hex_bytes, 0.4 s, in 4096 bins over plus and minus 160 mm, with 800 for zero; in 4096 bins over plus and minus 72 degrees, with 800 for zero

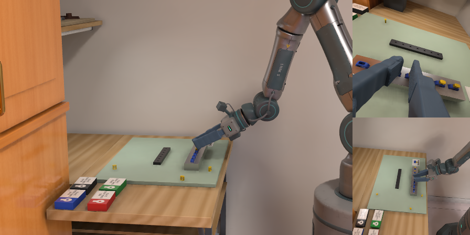R 62 467 1825, -86 50 14, 16 1 99, 17. Base. Camera 536, 0 21 98, 100 1 0

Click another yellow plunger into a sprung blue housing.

7CB7FE81D800800800D0B800800800
